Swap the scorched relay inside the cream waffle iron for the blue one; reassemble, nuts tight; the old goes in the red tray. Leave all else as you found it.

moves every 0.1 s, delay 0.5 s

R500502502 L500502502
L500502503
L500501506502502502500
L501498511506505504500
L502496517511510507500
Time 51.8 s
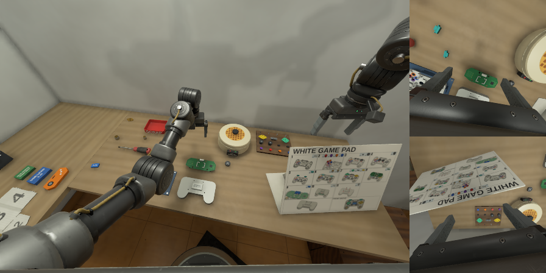C548 R612598343500600500400500499110e634512292 L487640379500600500600500500110e462609312

L505493522516514509500
L509491524519518512500
L516488525522523513500
L522487524523528515500
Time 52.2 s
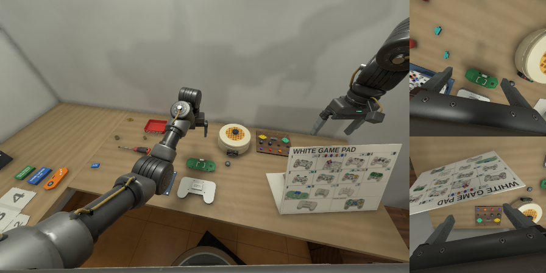C548 R612599343500600500400500499110e634512292 L487639379498600502600502499110e462609312

L528486522524533516500
L532485518524537518500e476500506
L532484513524541519500e469494511
L528483508522544521500e462486515
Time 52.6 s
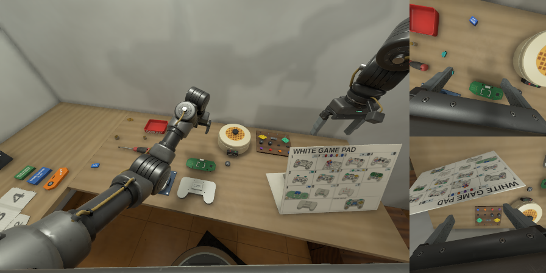C548 R612599343500600500400500499110e634512292 L490635387488596526596518480110e459609312

L519486502519546524500e454480517
L505492495514545527500e449472518
L487503489509543530500e445465517
L468514484503539533500e443460515
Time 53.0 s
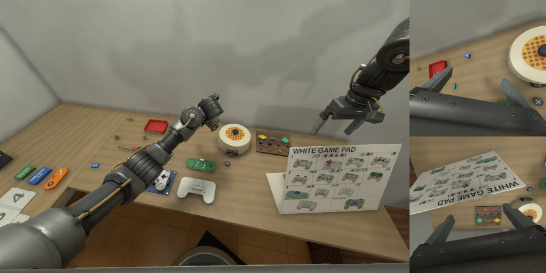C548 R612599343500600500400500499110e634512293 L501629394488578561572550451110e453608315

L449524480497534534500e444459509
L432529476492528534500e446458504
L420531473489521532500e450457500
L416528472487515529500e456459497
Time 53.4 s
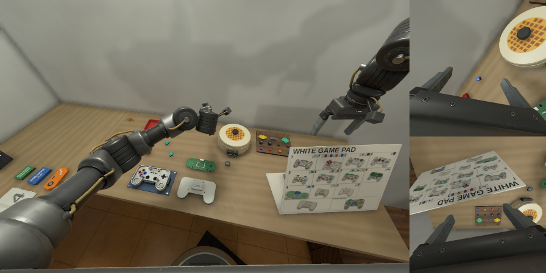C548 R612599343500600500400500499110e634512292 L507624393509559580513579440110e436598323

L418522473486510525500e462464494
L426516475487506521500e469469493
L438512479489503517500e477473494
L455508485491502512500e485478495
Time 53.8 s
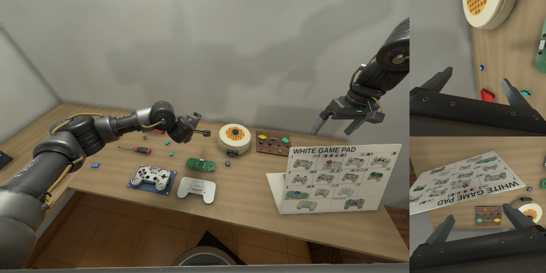C548 R612599343500600500400500499110e634512292 L485632383514568572451568445110e414582327

L474504492494501507500
L489502498
hold
hold
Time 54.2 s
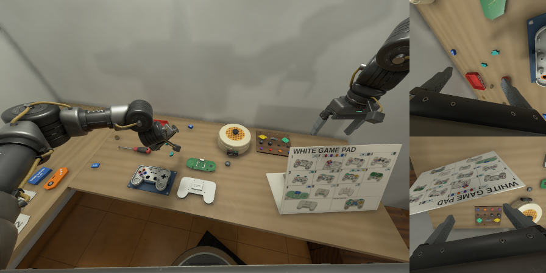C548 R612598343500600500400500499110e634512293 L454640372498581558426538445110e398569325

R500501502
hold
hold
L500502503
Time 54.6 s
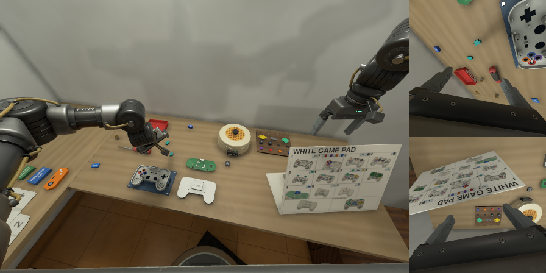C548 R612599343500600500400500499110e634512293 L445641368492584553422528444110e394565323

L500503504
L500504504
hold
hold
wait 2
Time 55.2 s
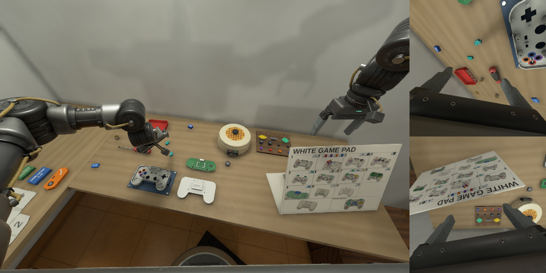C548 R612599343500600500400500499110e634512293 L445641368492584553422528444110e394565323

R501501502
R502500501
R504498500500501500500
R506496499501502500500
R508495499501503501500
R510494497502503501500e514493473 L500502502
R512493496502503501500e514492472
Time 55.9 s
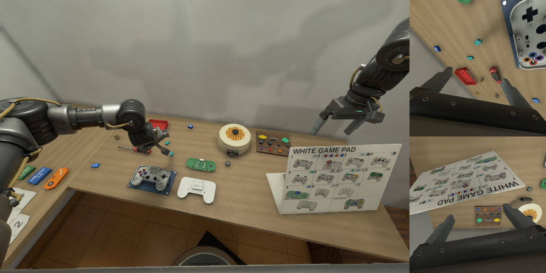C548 R612598343500600500400500499110e634512293 L445641369492584553422528444110e394565323

R513492495502504501500e515493469
R514491494502504502500e517496468
R514491493502505502500e518497465
R515490492502505503500e518498463
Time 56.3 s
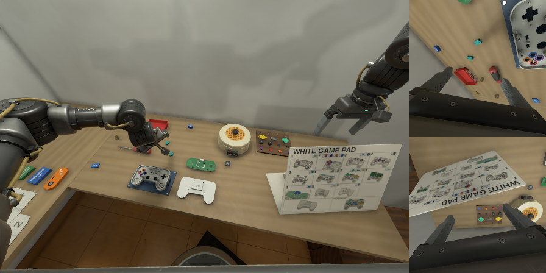C548 R614596342500600502400500502110e635512290 L445641369492584553422528444110e394565323

R515491490503506503500e518499460
R515491489503506504500e519501458
R514492488503505505500e520504457
R512494488503505506500e520508457
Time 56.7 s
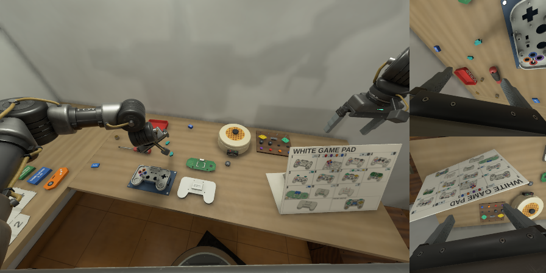C548 R620592339498600505400497507110e638509284 L445641369492584553422528444110e394565323

R510496488504505506500e520511456
R509497488504505507500e519514456
R506498489504505508500e519518457
R503500490503504509500e518521459
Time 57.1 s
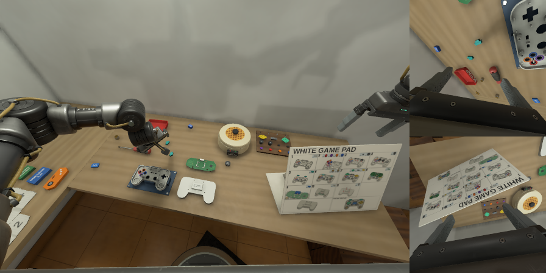C548 R625588334493599510401492515110e643509274 L445641369492584553422528444110e394565323

R500501491504503509500e517524461
R497502493504502510500e516527463
R492503496504502511500e516532466
R488504499504501512500e514533470
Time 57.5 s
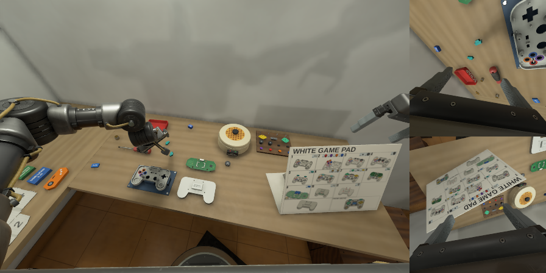C548 R629586329485598516404482520110e648511262 L445641369492584553422528444110e394565324

R484504502504499512500e512532474
R479503505505497512500e511533477
R475501508505496512500
R471499511506495512500
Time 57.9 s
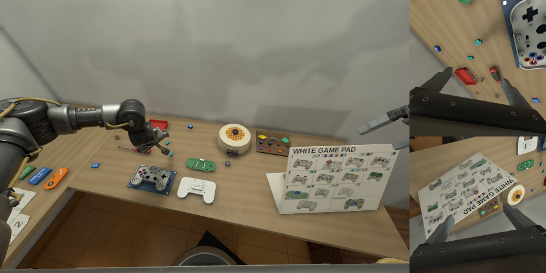C548 R629586324473593523408468522110e654518251 L445641369492584553422528444110e394565324

R465520508500493513500e509556504
R466496513505491511500e505545507
R463484519507489510500
R466478516507490508500
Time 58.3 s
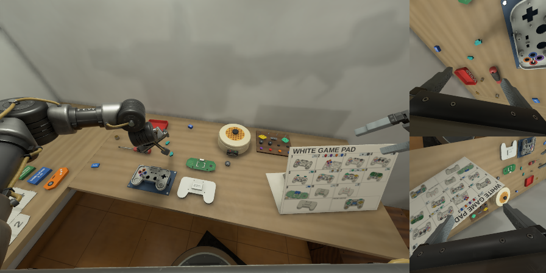C548 R622588323457586529414452518110e658529245 L445641369492584553422528444110e394565324

R458490509504488508500e500496500
R458486508505487507500e500493503
R459484508506486506500e499492506
R460484506506485504500e498494512
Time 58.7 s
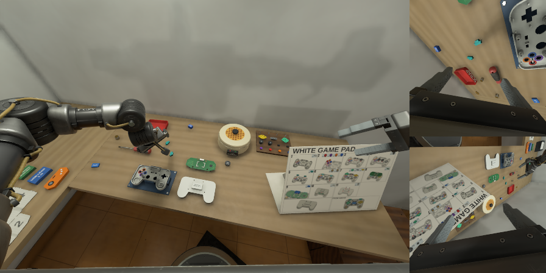C548 R609587325441576529422437506110e660553250 L445641369492584553422528444110e393565324

R460483505505485503500e497491515
R460481503505485501500e496487517
R461480500506485500500e496486517
R464480497506485498500e495482517
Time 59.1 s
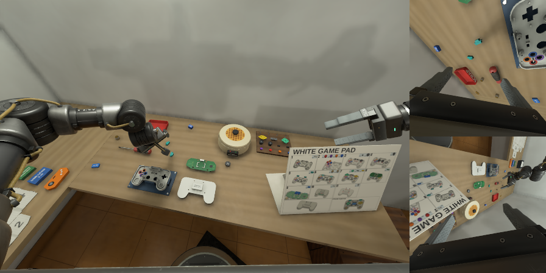C548 R593583327430567522429430488110e660558259 L445642369492584553422528444110e394565324

R467481495506486497500e493479515
R470482494506486496500e491476515
R472484493505487495500e492474513
R475484493505488493500e490470513
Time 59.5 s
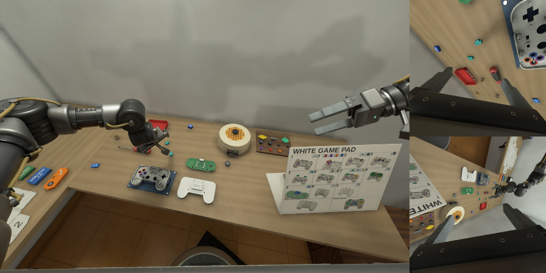C548 R576575328424564512436430469110e656556270 L445641369492584553422528444110e394565323

R478485492505489492500e492467508
R481486491506489491500e491466506
R484488491505490491500e491465503
R487489491505492491500e491466500
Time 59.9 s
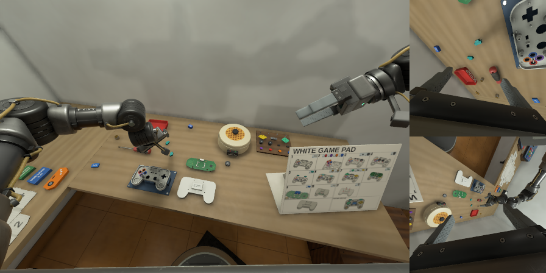C548 R563567325426567502441436451110e651549282 L445641369492584553422528444110e394565324

R490490492505493491500e491465496
R492491492505494490500e491465494
R494492493505495490500e491465492
R496493494504496490500e492466489
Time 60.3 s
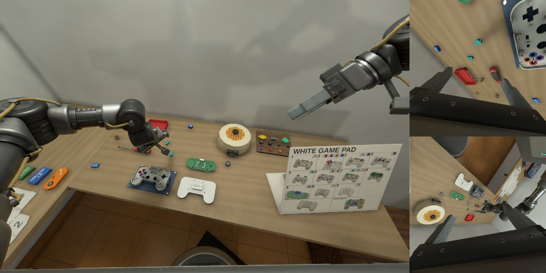C548 R554561321434575497443447437110e646536289 L445641369492584553422528444110e394565323

R498494495504496491500e492468487
R499494495504497492500e493471486
R500495496504498492500e494473485
R501496497503498492500e494474484
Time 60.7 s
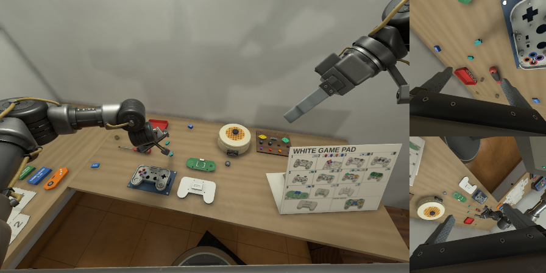C548 R550556317445584497443460429110e640523291 L445641369492584553422528444110e394565323

R502496498503499493500e495477484
R501495498502499494500e496479483
R502496499502500495500e497482484
R502498499502500495500e498484484
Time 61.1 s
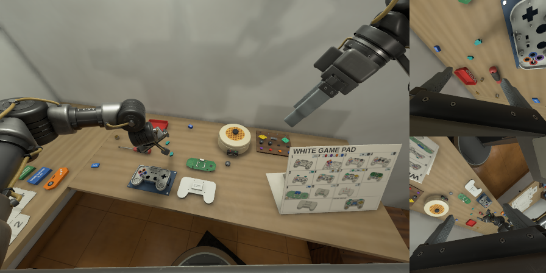C548 R550554314456590500442471424110e635511290 L445641369492584553422528444110e394565323

R502498500502500496500
R501499500
R501499501501500498500
Re503492487
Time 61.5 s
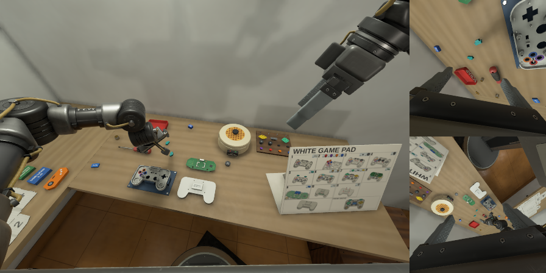C548 R550552313465594503441480422110e631502287 L445641369492584553422528444110e394565324

R500500502
hold
hold
hold
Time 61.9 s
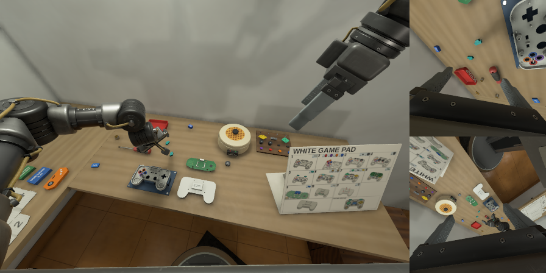C548 R551551312469595505440485422110e629498285 L445641369492584553422528444110e394565324

hold
hold
R500501503
R500501504
R500501504
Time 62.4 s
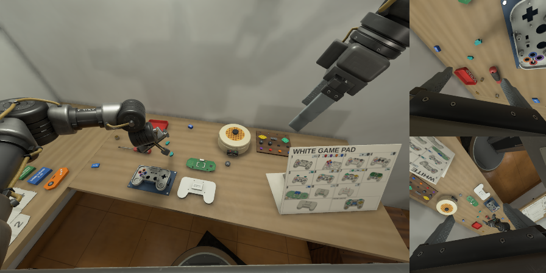C548 R551551312471595505440486422110e628497284 L445641369492584553422528444110e394565323

hold
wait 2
B505500495
B517500484
B532499468
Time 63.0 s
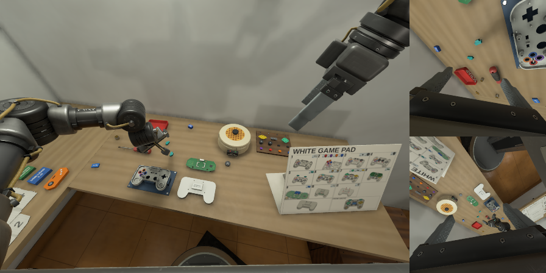C548 R551551312470595505440486422110e628497285 L445641369492584553422528444110e394565323

R502503509 L502506507 B546498455
B555498446
R505504511 L505507509 B561498442
R507502503 L506502504 B563497441
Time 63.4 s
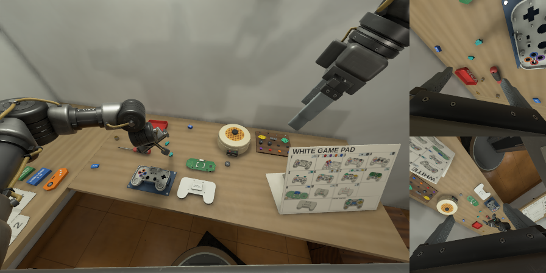C548 R551551312471595506440486422110e628497286 L445641369492584553422528444110e394565323

B559498440
L517487487 B548498450
B535499463
B521499476
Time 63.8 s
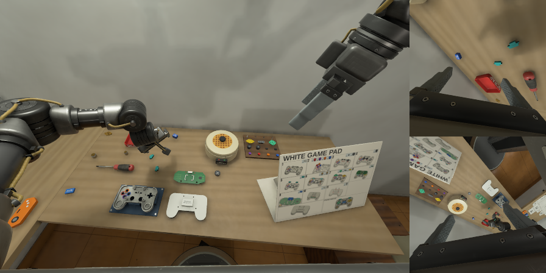C548 R553551312471596505439486422110e631497283 L447642369493585553423529443110e397565318

hold
R468491486 L476500487
hold
hold
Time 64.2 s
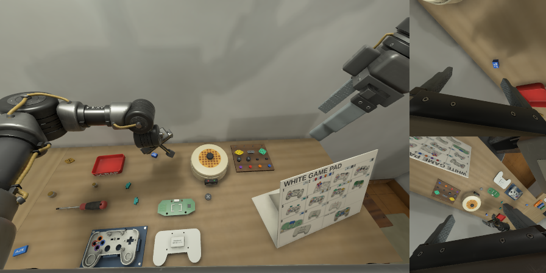C550 R559552303471595504439485422110e643500264 L453643360493585552422528444110e407562310

hold
hold
hold
hold
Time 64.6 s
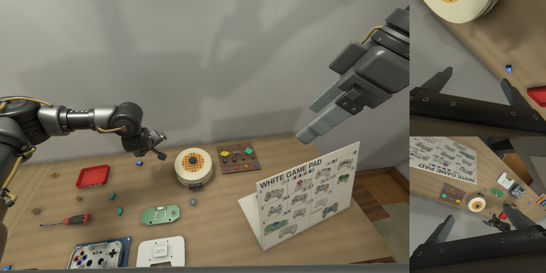C550 R547552301469595506440485421110e620495268 L439640358491584553422527444110e381563311

hold
L513502504
R497502504499500500500 L501503504 B500500500
hold
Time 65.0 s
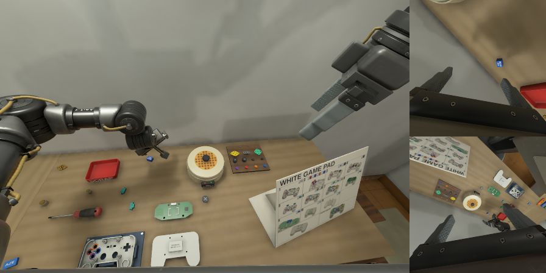C549 R556549305473596506440488421110e645496273 L452643362494584553423530444110e408563317

R472493481 L480497487
hold
L495495485502500500500
L508496494
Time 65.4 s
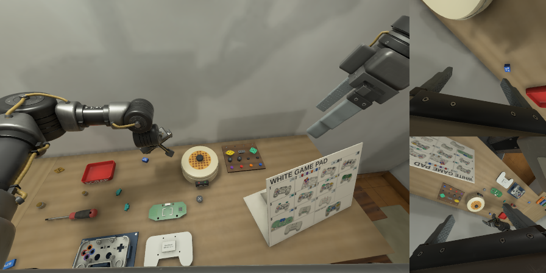C549 R555552305468595504439483422110e633500269 L448641362490585553422526444110e397562316

R515504506 L514501504
hold
hold
hold
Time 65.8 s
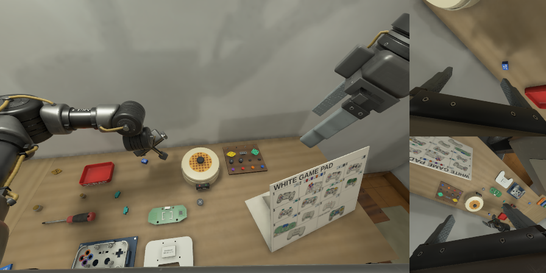C550 R552551300471596505439486422110e636496266 L446641358493584553423529444110e397562311

hold
hold
hold
hold
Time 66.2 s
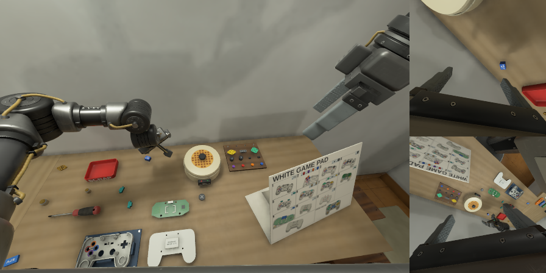C549 R556551306470595505440485422110e639499274 L450641364492584554422528444110e403563320

R492496489
hold
hold
hold
